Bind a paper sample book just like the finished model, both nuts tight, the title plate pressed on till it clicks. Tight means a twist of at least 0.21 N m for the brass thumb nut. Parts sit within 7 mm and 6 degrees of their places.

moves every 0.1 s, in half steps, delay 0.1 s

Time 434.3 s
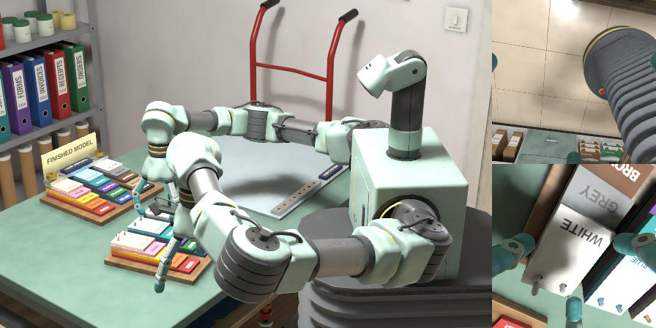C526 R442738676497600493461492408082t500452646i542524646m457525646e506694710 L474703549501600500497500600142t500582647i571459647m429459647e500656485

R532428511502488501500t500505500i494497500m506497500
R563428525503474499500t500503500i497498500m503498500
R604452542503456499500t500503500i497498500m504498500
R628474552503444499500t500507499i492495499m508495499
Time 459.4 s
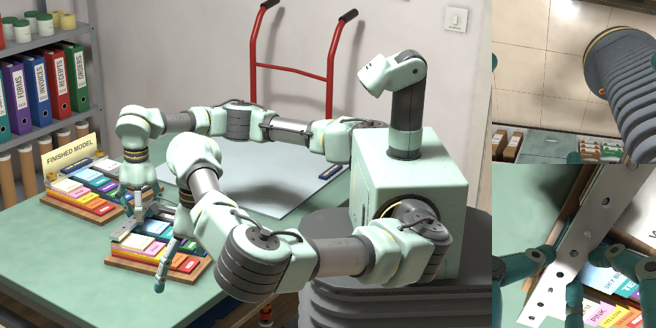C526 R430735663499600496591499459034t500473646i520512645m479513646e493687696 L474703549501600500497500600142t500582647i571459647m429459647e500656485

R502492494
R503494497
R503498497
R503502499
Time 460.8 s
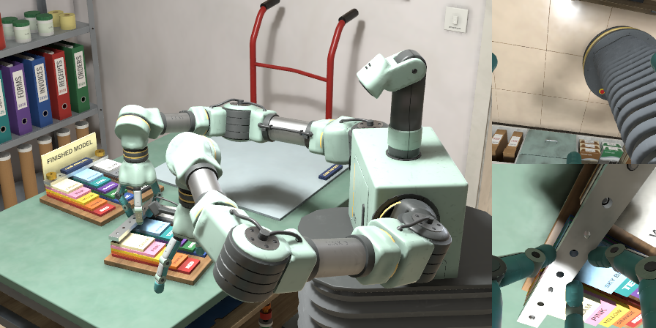C526 R430735663499600496591499459034t500473646i520512645m479513646e493687696 L474703549501600500497500600142t500582647i571459647m429459647e500656485

hold
hold
R503498499
R504502500
R504504500
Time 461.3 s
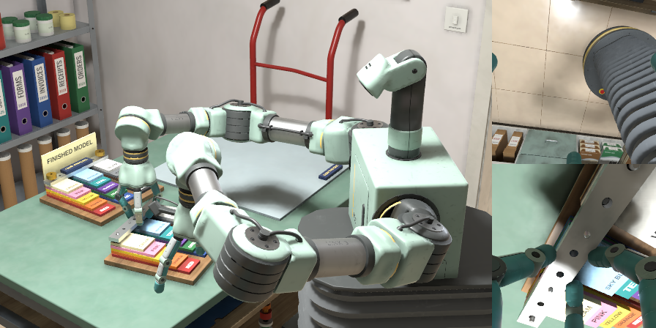C526 R429736663499600496591499459034t500473646i520512645m479513646e493688696 L474703549501600500497500600142t500582647i571459647m429459647e500656485

R504504500t500507498i499495499m500497500
R503502499t500502500i500498500m500499500
Rt500499500i501500500m499500500
Rt500498500i502501500m498501500
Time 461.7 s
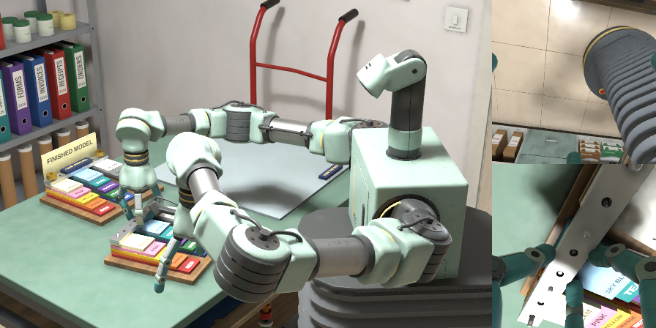C526 R430737663499600496591499459036t500471647i521512646m479513646e493689696 L474703549501600500497500600142t500582647i571459647m429459647e500656485

Rt500497499i503502500m497502500
R503498499t500497500i504502500m496502500
Rt500496500i507504501m494503501
Ri506503501m495503501
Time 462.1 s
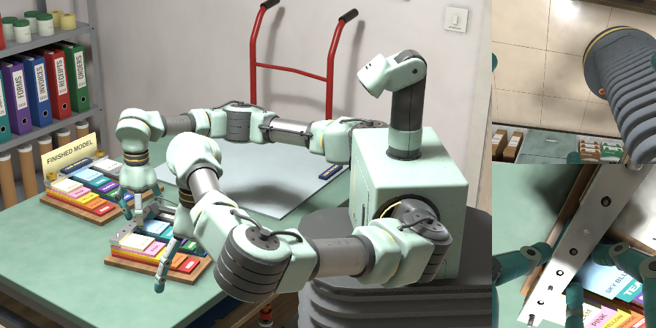C526 R430737663499600496591499459045t500467646i525515646m474515646e493689696 L474703549501600500497500600142t500582647i571459647m429459647e500656485

Rt500498500i505502501m496502501
Rt500499500i503501500
R504482500i503501500
R506452500i502501500m499500500e494482493
R525432517499498502500e508470517
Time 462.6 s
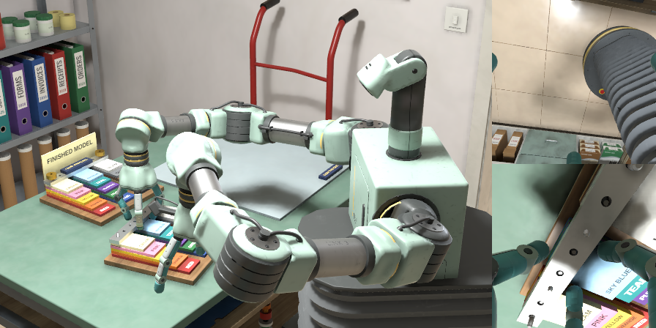C526 R430736663499600496591499459053t500465647i530517646m471517647e493687696 L474703549501600500497500600142t500582647i571459647m429459647e500656485

R557432544499492502500
R593456574502488501500t500501500i499500500
R616474595503484499500
R628490604501484498500t500502500i498499500m503498499
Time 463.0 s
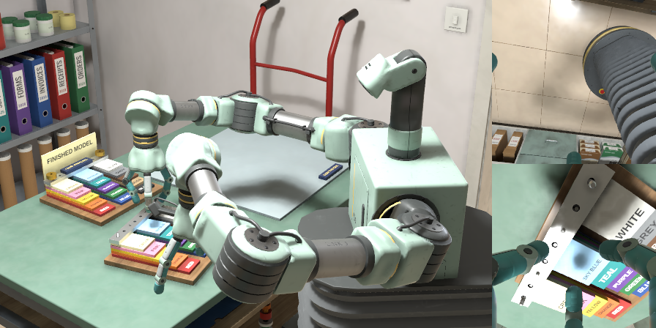C526 R440726671498600497593500463053t500466646i530517646m470517647e504683709 L474703549501600500497500600142t500582647i571459647m429459647e500656485

R631496605501484498500t500501500i499500500m501500500
R631498605501484498500t500502500i498499500m503498500
R630498603501484498500t500499500i500500501m499500500
R630498603501482498500t500500501i500499500m500499500
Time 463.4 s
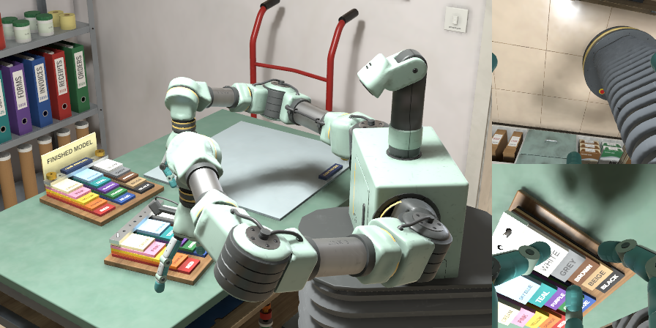C526 R462726690499600497596500473049t500468646i528517646m472516647e527683726 L474703549501600500497500600142t500582647i571459647m429459647e500656485

R632498604501484498500t500499500m500501500
R632496604501482498500t500501500i499499500m501500500
R632496604501484498500i499500500
R630496603501484498500t500503499i497499499m503498499
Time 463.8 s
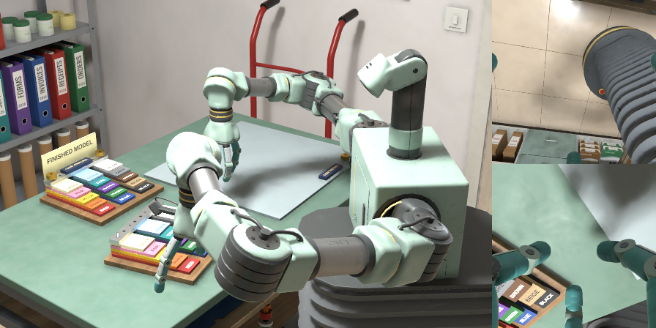C526 R485726708499600497599500483049t500467647i528516647m472516647e554681734 L474703549501600500497500600142t500582647i571459647m429459647e500656485

R629498605502484501500t500501500i499500500m500499500
R630498603502484501500m500499500
R630498603503484499500m500500501
R630496603503484499500t500501500
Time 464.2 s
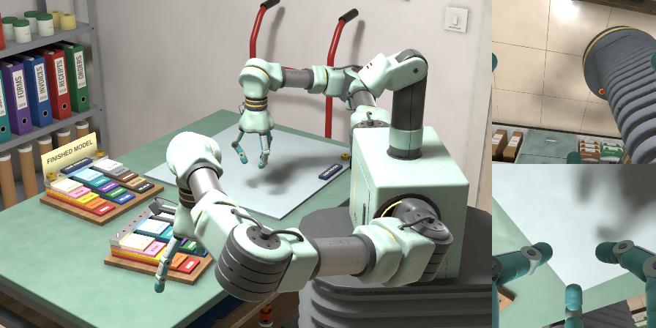C526 R508726726499600498600501493047t500469647i527516646m473515646e581677734 L474703549501600500497500600142t500582647i571459647m429459647e500656485

R629496605503482499500e616480473
R629496605502482501500i499499500m501500500e605480468
R630496603500482500500e595484466
R632496604503484499500t500501500i499499500
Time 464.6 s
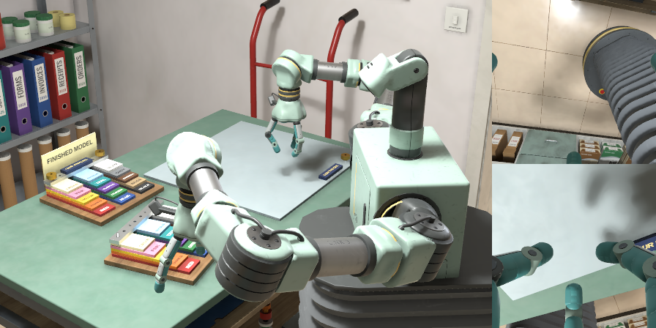C526 R530726745500600499600500503046t500469647i527515646m473515647e601673729 L474703549501600500497500600142t500582647i571459647m429459647e500656485

R632496604503484499500
R631498605503484499500t500502499i497499499m504498498
R630498603502482501500t500501500i499500500m501499499e541482476
R620508596502484501500e526494485
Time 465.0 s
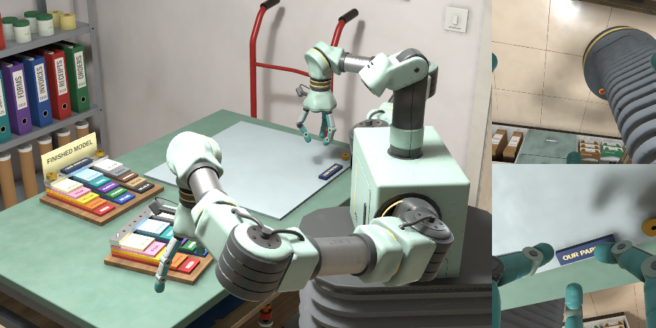C526 R553726763500600499599500513042t500471646i525515646m475514646e612669723 L474703549501600500497500600142t500582647i571459647m429459647e500656485

R603528580503486499500e517512492
R574550557503490499500
R540566530
R513558510
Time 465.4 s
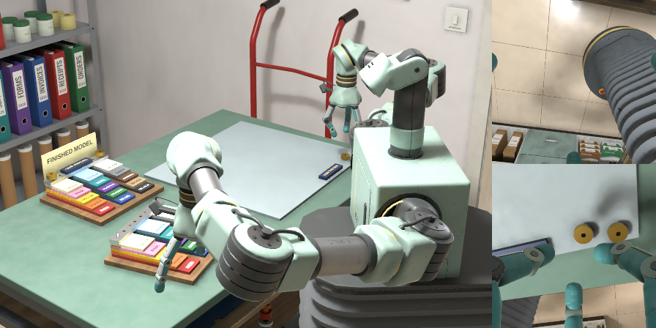C526 R570732777500600499598500520042t500471646i525515646m475514646e614672722 L474703549501600500497500600142t500582647i571459647m429459647e499656485

R501534498
hold
hold
hold
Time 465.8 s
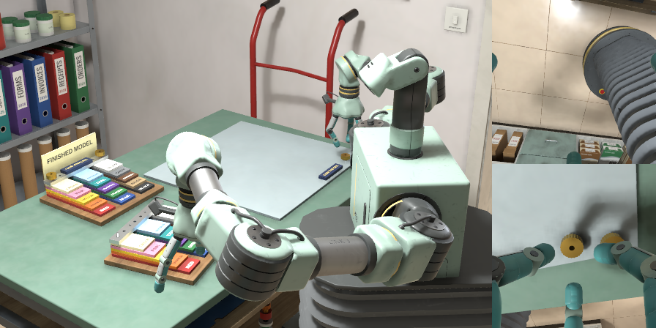C526 R571738778500600500598500521042t500471646i525515646m475514646e615674722 L474703549501600500497500600142t500582647i571459647m429459647e500656485

R503498499
R501510498
R499530497
R497546497
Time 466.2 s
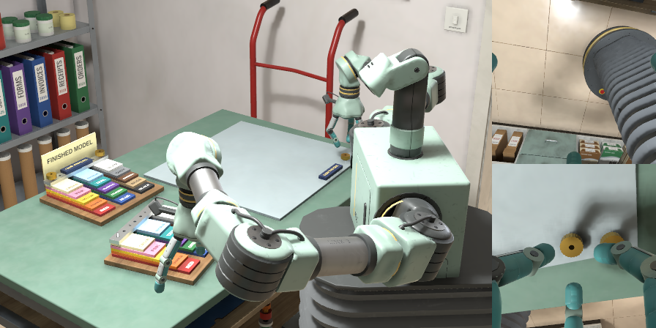C526 R571739778500600500598500521042t500471646i525515646m475514646e614675722 L474703549501600500497500600142t500582647i571459647m429459647e499656485

R499550497e496536505
R501540498
R503524499
R503510499
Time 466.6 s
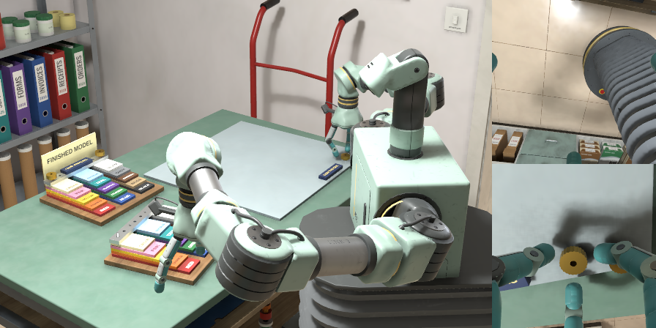C526 R570748777500600500598500521042t500471646i525515646m475514646e614680723 L474703549501600500497500600142t500582647i571459647m429459647e500656485

hold
hold
hold
Rt500508500i493496500m506497500
Rt500512500i490494500m509495500
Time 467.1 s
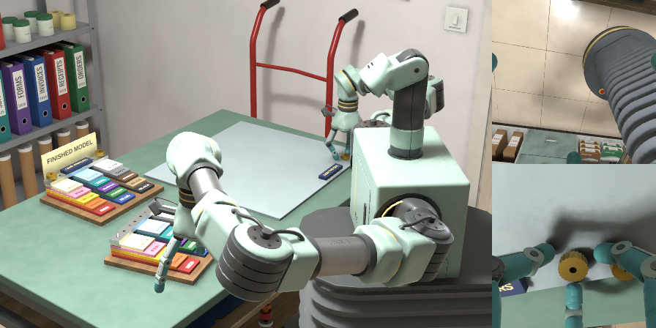C526 R570749778500600500598500521042t500472646i525515646m475514646e614681723 L474703549501600500497500600142t500582647i571459647m429459647e500656485

Rt500507500i491494500m509495500
Ri496497500m504498500
Rt500502499i498499499m501500499
Rt500506498i494497497m505497498
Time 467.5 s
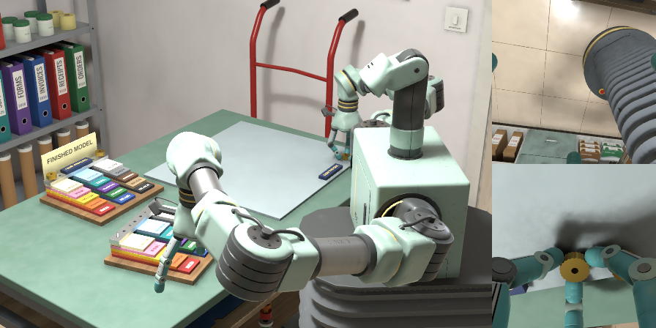C526 R570749778500600500598500521025t500480647i518510647m482511647e614681723 L474703549501600500497500600142t500582647i571459647m429459647e500656485

Ri493497496m506496497
hold
Ri494496497
Rt500505498i495496498m507497497
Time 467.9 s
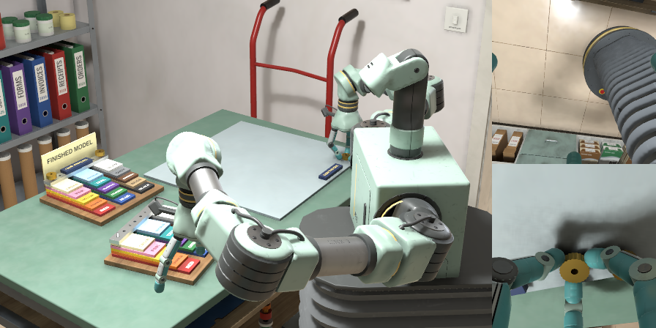C526 R570749778500600500598500521023t500481646i517510646m481510646e614681723 L474703549501600500497500600142t500582647i571459647m429459647e500656485

hold
hold
R502492496
R502482496t500504498m505497498
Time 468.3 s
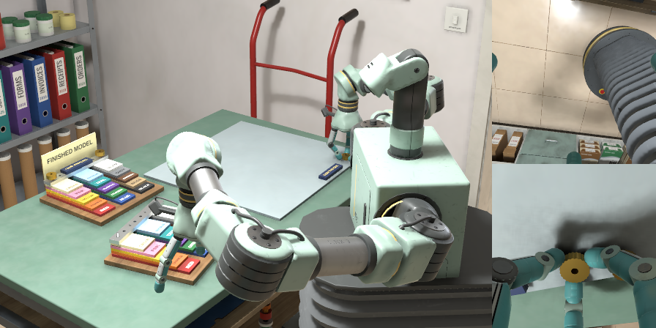C526 R570749778500600500598500521024t500481646i517510646m482510646e614681723 L474703549501600500497500600142t500582647i571459647m429459647e500656485

R502458496i495497498
R503436499
R503418499
R498412495500498500500e496458498
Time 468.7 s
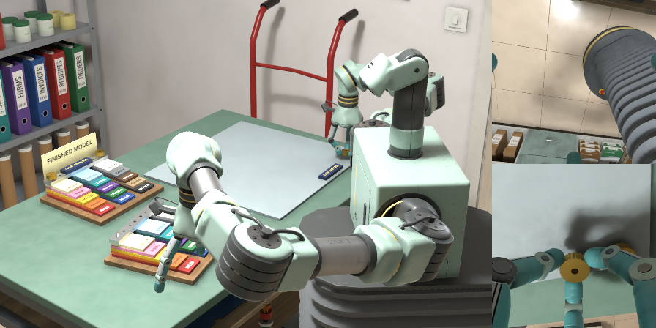C526 R570742777500600500598500521024t500481646i517510646m482510646e615675722 L474703549501600500497500600142t500582647i571459647m429459647e500656485

R481412479500492500500
R457422458500482500500t500505498i494496497m506497497
R426446429500468500500t500506498i493496497m507496497
R402472409500458500500
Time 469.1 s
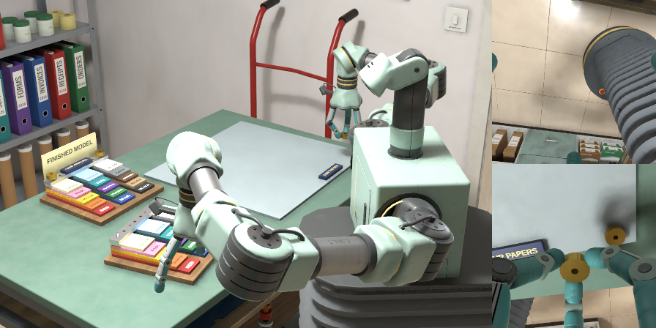C526 R566728773500600500596500527023t500481646i517510646m482510646e614668722 L474703549501600500497500600142t500582647i571459647m429459647e500656485

R386490395499452502500e471502516
R383498392499450502500t500505498e458508523
R383498392497450501500e446514529
R384498390498450499500e430508533
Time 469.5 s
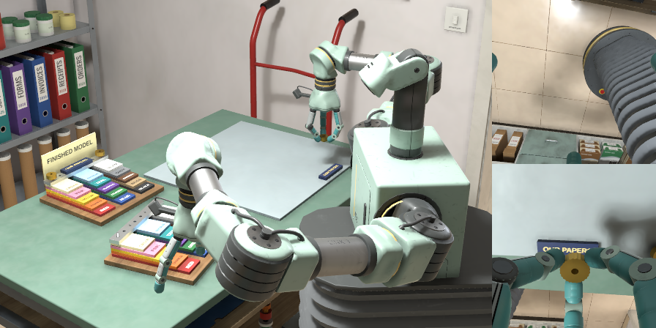C526 R546726756500600501585500553023t500482646i517510646m482510646e608668725 L474703549501600500497500600142t500582647i571459647m429459647e500656485

R382496389500452500500e417512537
R382498389500452500500e406514536
R384496390499452502500e394522535
R383496392497450501500
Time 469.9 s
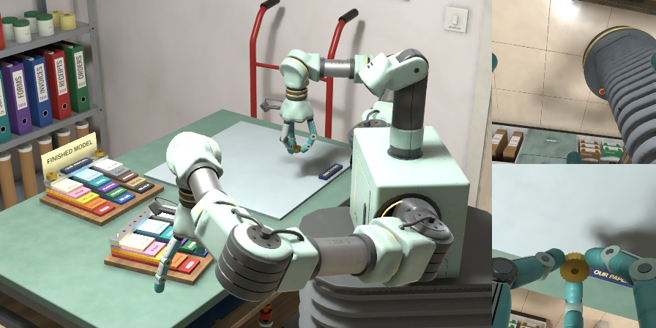C526 R525726737500600501565499576023t500482646i517510646m482510646e593670731 L474703549501600500497500600142t500582647i571459647m429459647e500656485

R383496392499450502500
R383498392500450500500
R384498390500450500500
R384496390500450500500
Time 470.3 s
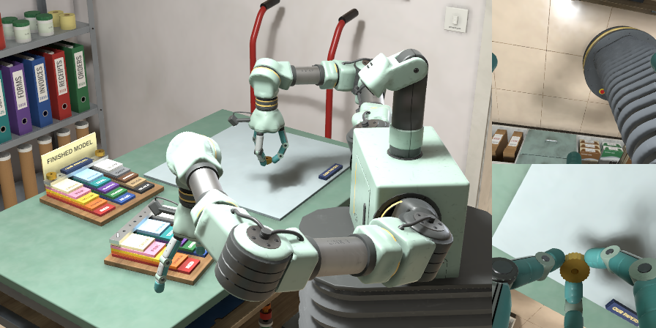C526 R504726719500600501539499592023t500482646i517510646m482510646e568676735 L474703549501600500497500600142t500582647i571459647m429459647e500656485

R384496390499452502500
R384496390499452502500e333548469
R384496390499452502500e337534453
R384496390500450500500
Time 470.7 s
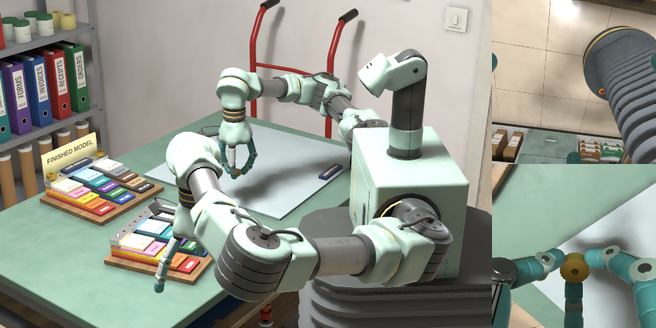C526 R483726700500600500511500599023t500482646i517510646m482510646e540685731 L474703549501600500497500600142t500582647i571459647m429459647e500656485

R384496390500450500500
R384498390500450500500
R383496392499450502500e366488411
R383496392499452502500e376478404
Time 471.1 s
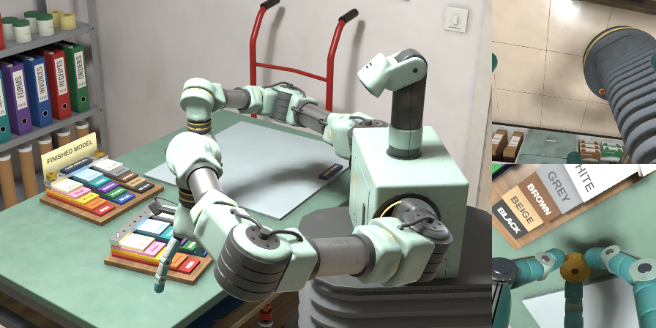C526 R462726681501600500480500598023t500482646i517510646m482510646e514686718 L474703549501600500497500600142t500582647i571459647m429459647e500656485

R383494392501452503500e384480394
R385496391501452503500
R384496390501450503500
R385498393499450502500
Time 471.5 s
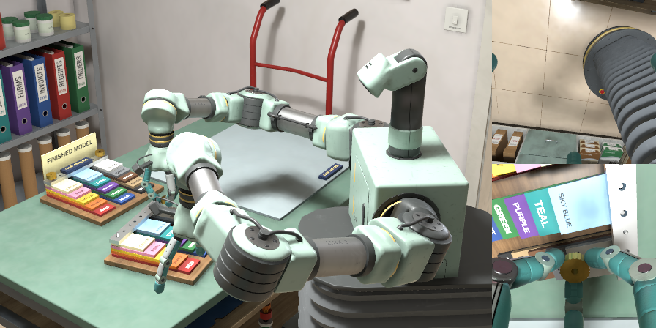C526 R441726662501600500452500588023t500482646i517510646m482510646e495682699 L474703549501600500497500600142t500582647i571459647m429459647e500656485

R389500397499452502500
R402502409499458502500
R433516437499472502500
R468528469499486502500
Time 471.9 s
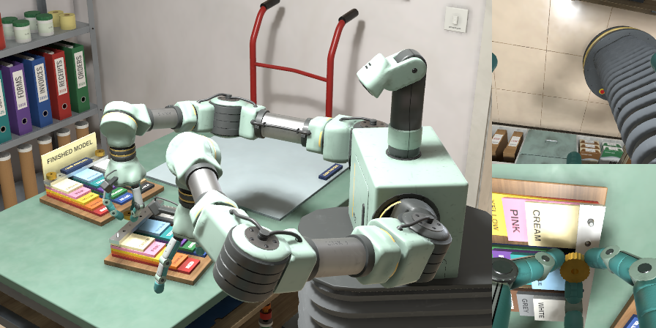C526 R421726644501600500430500571023t500482646i517510646m482510646e482678675 L474703549501600500497500600142t500582647i571459647m429459647e500656485

R493528495499496502500
hold
hold
R502498501499500502500
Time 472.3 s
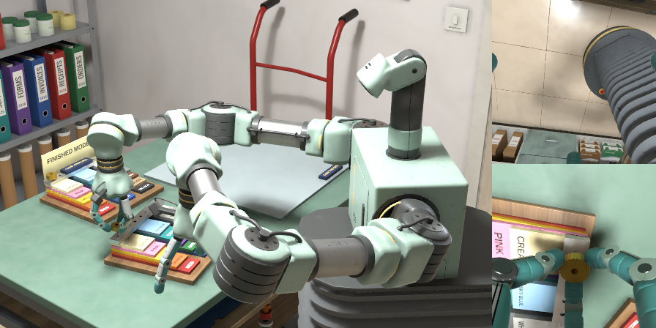C526 R419731642500600500427500569023t500482646i517510646m482510646e482680674 L474703549501600500497500600142t500582647i571459647m429459647e500656485

R503498499
hold
hold
hold
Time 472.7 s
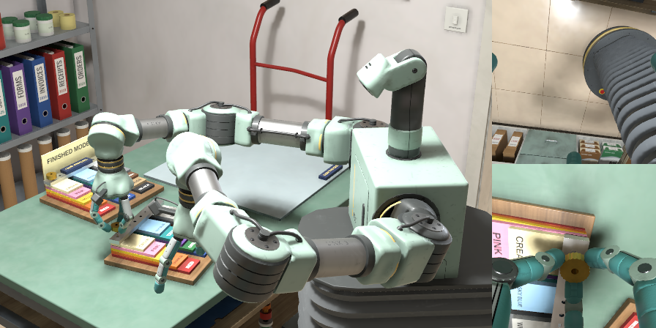C526 R419731642500600500427500569023t500482646i517510646m482510646e482680674 L474703549501600500497500600142t500582647i571459647m429459647e500656485

hold
hold
R504498502i494495497m507497497
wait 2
R504498500
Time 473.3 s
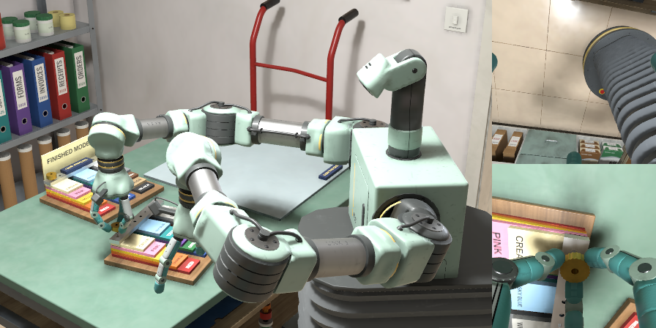C526 R419731642500600500427500569023t500482646i517510646m482510646e482680675 L474703549501600500497500600142t500582647i571459647m429459647e500656485

R504500500
R504502500
R504504500
R503504499
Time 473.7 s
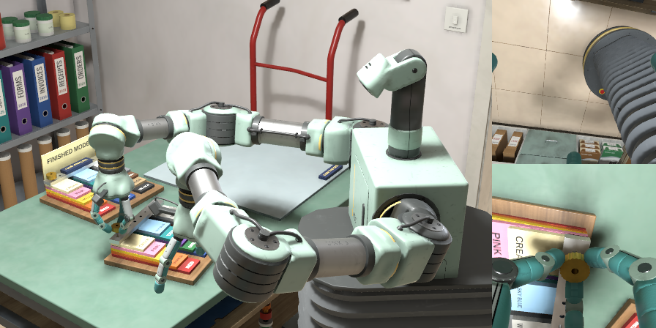C526 R419732642500600500427500569023t500482646i517510646m482511646e482681675 L474703549501600500497500600142t500582647i571459647m429459647e500656485

R503504499
hold
hold
R504502502
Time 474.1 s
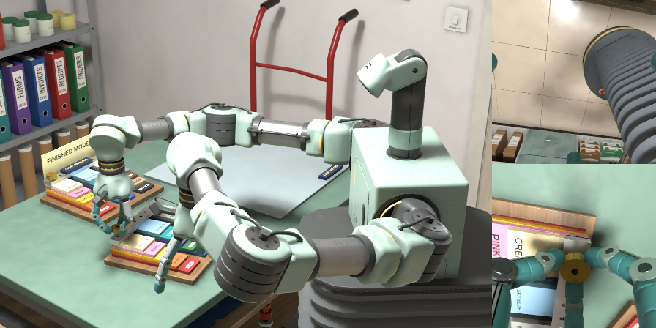C526 R419732642500600500427500569023t500482646i517509646m482510646e482681675 L474703549500600500497500600142t500582647i571459647m429459647e500656485

hold
Rt500504498i496498498m504497498
Rt500505498i494498498m505497498
R502498501i493497497m506496497
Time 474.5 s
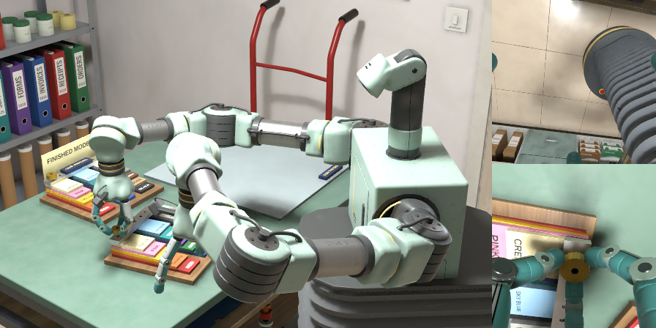C526 R419733642500600500427500569024t500481646i518510646m482510646e482681675 L474703549501600500497500600142t500582647i571459647m429459647e500656485

R502502501t500506498
R502506501
R504506502500508500500
R504504502500550500500e497518488
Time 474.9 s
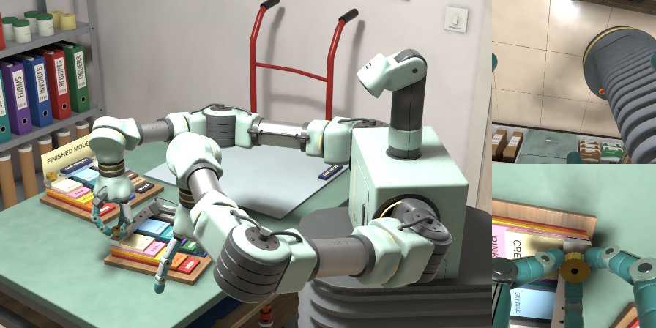C526 R419734642500600500428500569023t500481647i517510646m482510646e482682675 L474703549501600500497500600142t500582647i571459647m429459647e500656485

R504500502500598500500t500507497i492496497m507496497
R504500502500634500500t500508496i491496496m508495496
R504498502500644500500t500507497i492497497m507496497
R504498502500646500500i490496496m507495497e497526486
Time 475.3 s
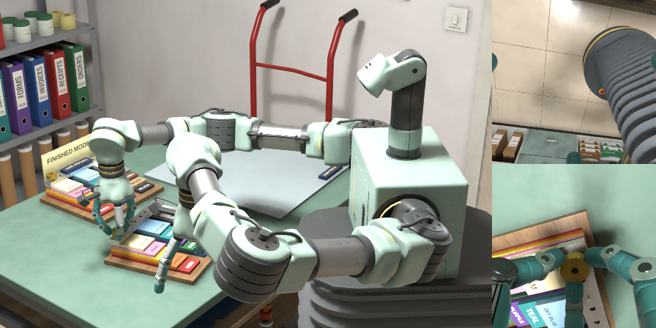C526 R419734642500600500486500599023t500481646i518509646m483510645e482685674 L474703549501600500497500600142t500582647i571459647m429459647e500656485

R504498502500646500500t500508496m508494496
R504498502500644500500t500509496i489495495
R504498502500640500500
R504498502500636500500i490496496m509495496
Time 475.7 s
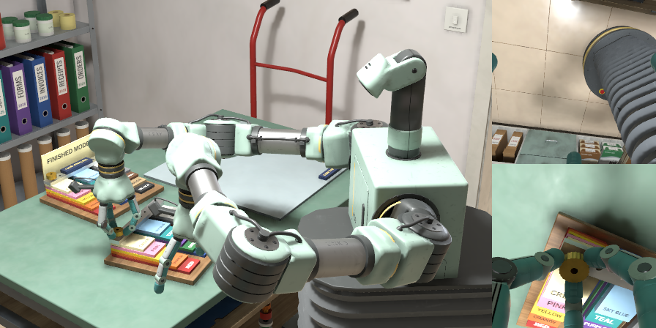C526 R419734642500600500567500574023t500481646i517509646m483509646e481689673 L474703549501600500497500600142t500582647i571459647m429459647e500656485

R504498502500634500500e495506487
R504498500500634500500e497498492
R504498500500634500500
R504498500500634500500e497496492
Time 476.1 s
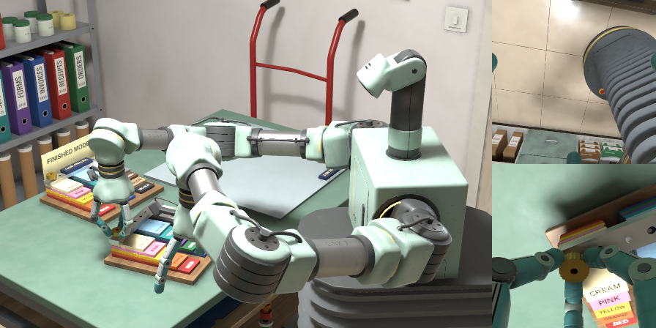C526 R419734642499600500600501503023t500481646i517509646m483510646e481690673 L474703549501600500497500600142t500582647i571459647m429459647e500656485

R504498500500634500500
R504498500500634500500e497494492
R504498500500634500500
R504498500498634499500e497498492
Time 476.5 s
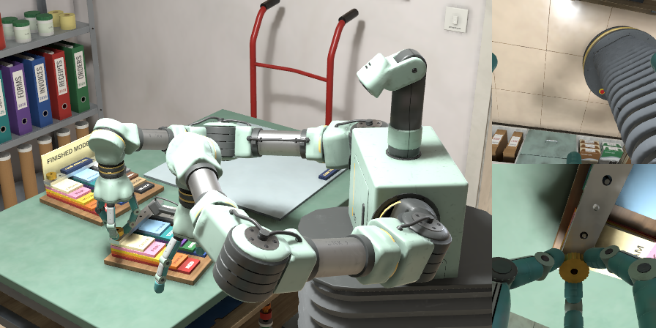C526 R419734642499600500571501429023t500481646i517509646m482510646e481690673 L474703549501600500497500600142t500582647i571459647m429459647e500656485

R504498500498634499500
R504498500500634500500e496500490
R504498500500634500500e497500492
R503498499500634500500e497494492
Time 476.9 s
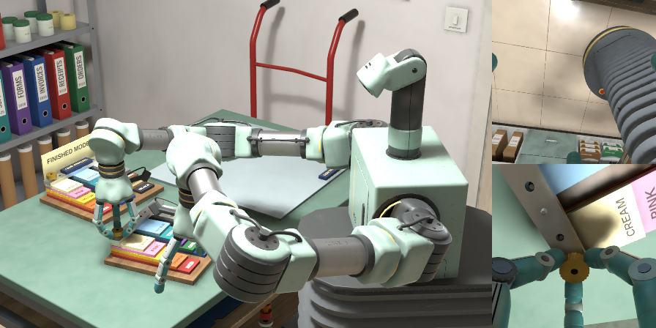C526 R419734642500600500498500400023t500481646i517510646m482510646e481690673 L474703549501600500497500600142t500582647i571459647m429459647e500656485

R503498499500634500500
R503498499500634500500e498498490
R503498499500636500500
R502498501500636500500e500500494
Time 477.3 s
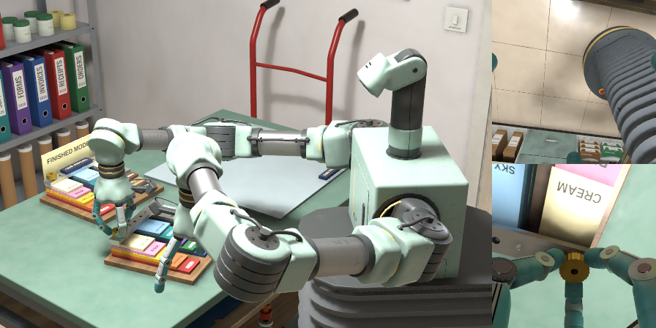C526 R419734642500600500426500433023t500482646i517510646m483510646e481690673 L474703549501600500497500600142t500582647i571459647m429459647e500656485

R502500501500622500500t500506498i494496497m506496497
R502498501500584500500t500501499i498499499m501499499
R502498501499546502500t500499500i501501500m499500500
Rt500498500i502502500m498501500
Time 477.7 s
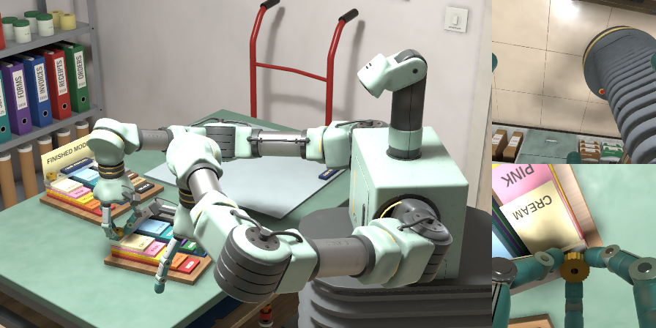C526 R419734642500600500401500484025t500480646i518510646m482511646e481691672 L474703549501600500497500600142t500582647i571459647m429459647e500656485

Rt500497500i502502500m497502500
R504498502500500500500t500495500i504503500m496502500
Rt500495500
Rm498501501
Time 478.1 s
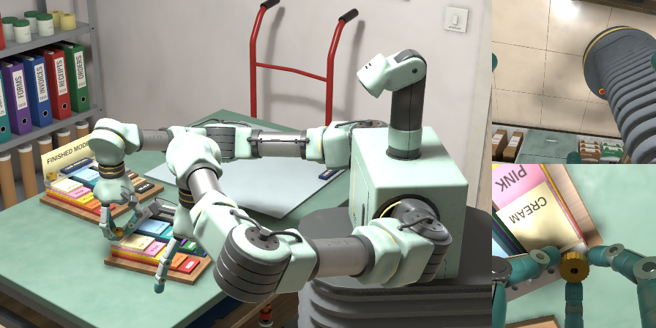C526 R419734642500600500401500486034t500475646i522512646m478512646e481691672 L474703549501600500497500600142t500582647i571459647m429459647e500656485

R503496499500486500500e498488495
R503496499500442500500e497468501
R503494499500398500500e500450506
R502494501500368500500
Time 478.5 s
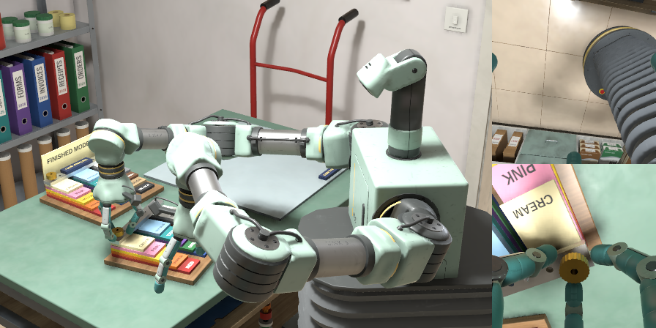C526 R419734642500600500409500459037t500474646i523513646m477513647e482687674 L474703549501600500497500600142t500582647i571459647m429459647e500656485

R502496501500360500500
R502498501500358500500
R504498502500358500500
R504496500500358500500
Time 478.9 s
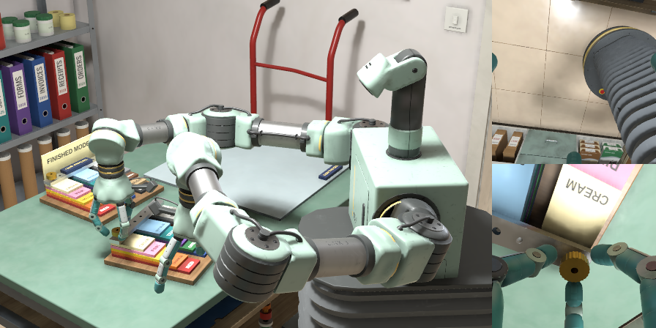C526 R419734642500600500470500404037t500474646i523513646m477513647e482681675 L474703549501600500497500600142t500582647i571459647m429459647e500656485

R504496500500358500500
R503496499500358500500
R503498499500358500500
R503498499500360500500
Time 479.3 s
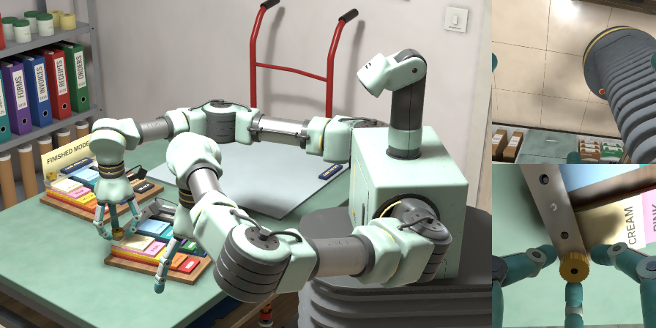C526 R419734642500600500553500415037t500474646i523513646m477513647e482678675 L474703549501600500497500600142t500582647i571459647m429459647e500656485

R504498500500358500500
R504496502500358500500
R504496502500358500500
R502496501500358500500
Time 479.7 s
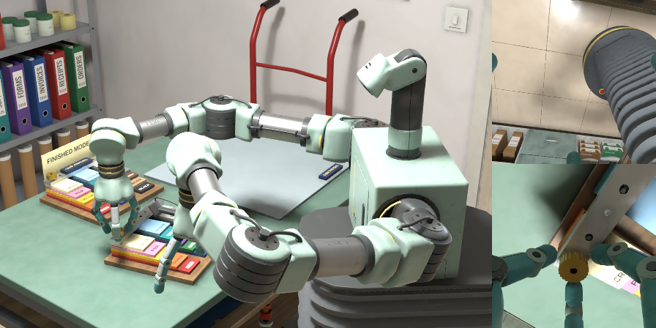C526 R419734642500600500599500485037t500474646i523513646m477513647e482675675 L474703549501600500497500600142t500582647i571459647m429459647e500656485

R503496499500358500500
R503498499500358500500
R504498500500358500500
R504496502499358502500e496500494
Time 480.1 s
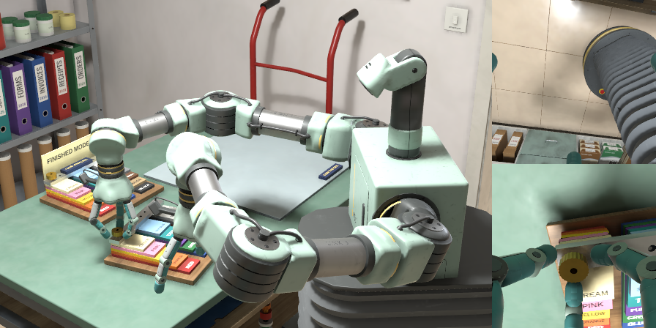C526 R419734642500600500576500565037t500474646i523513646m477513647e482672674 L474703549501600500497500600142t500582647i571459647m429459647e500656485

R504496502500358500500
R504498502500358500500
R503498499500358500500
R503496499500358500500
